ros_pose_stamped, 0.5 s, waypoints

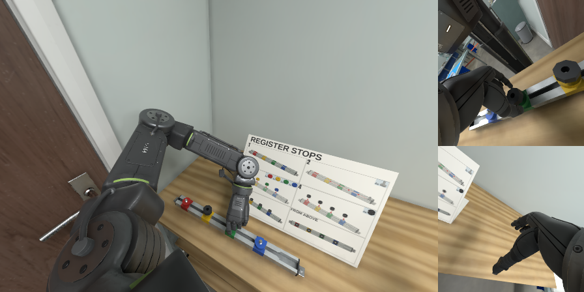R 436 -296 312, 0 0 -100, 100 0 0, 81, tips 13 -10 103, 18 89 104, 3 90 105, -11 90 102, -24 88 86. L 322 212 58, 0 0 -100, 88 47 0, 28, tips 12 -11 105, 13 -67 105, 5 -36 58, -9 -35 50, -18 -33 45. Base. Camera 115 63 547, 58 59 -57, 71 -70 0
right_pose: {position: {x: 0.4358, y: -0.2958, z: 0.3118}, orientation: {x: -0.707, y: -0.707, z: 0.001, w: 0.001}}
right_gripper: {position: 0.0806}
right_thumb: {thumb_x: 0.0126, thumb_y: -0.0104, thumb_z: 0.1033}
right_index: {index_x: 0.0177, index_y: 0.0890, index_z: 0.1043}
right_middle: {middle_x: 0.0033, middle_y: 0.0896, middle_z: 0.1053}
right_ring: {ring_x: -0.0105, ring_y: 0.0899, ring_z: 0.1022}
right_little: {little_x: -0.0237, little_y: 0.0878, little_z: 0.0858}
left_pose: {position: {x: 0.3221, y: 0.2116, z: 0.0575}, orientation: {x: 0.514, y: 0.858, z: -0.001, w: 0.001}}
left_gripper: {position: 0.0282}
left_thumb: {thumb_x: 0.0123, thumb_y: -0.0108, thumb_z: 0.1045}
left_index: {index_x: 0.0131, index_y: -0.0670, index_z: 0.1055}
left_middle: {middle_x: 0.0054, middle_y: -0.0362, middle_z: 0.0580}
left_ring: {ring_x: -0.0088, ring_y: -0.0346, ring_z: 0.0504}
left_little: {little_x: -0.0183, little_y: -0.0334, little_z: 0.0451}
base: {forward: 0.0000, left: 0.0000, turn_left: 0.000}

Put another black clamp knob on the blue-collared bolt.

right_pose: {position: {x: 0.4358, y: -0.2956, z: 0.3118}, orientation: {x: -0.707, y: -0.707, z: 0.000, w: 0.001}}
left_pose: {position: {x: 0.4046, y: 0.1890, z: 0.1942}, orientation: {x: 0.273, y: 0.962, z: 0.001, w: 0.000}}
left_gripper: {position: 0.0300}
left_thumb: {thumb_x: 0.0124, thumb_y: -0.0105, thumb_z: 0.1045}
left_index: {index_x: 0.0121, index_y: -0.0685, index_z: 0.1054}
left_middle: {middle_x: 0.0054, middle_y: -0.0361, middle_z: 0.0612}
left_ring: {ring_x: -0.0088, ring_y: -0.0338, ring_z: 0.0549}
left_little: {little_x: -0.0181, little_y: -0.0333, little_z: 0.0496}
base: {forward: 0.0001, left: 0.0000, turn_left: 0.000}
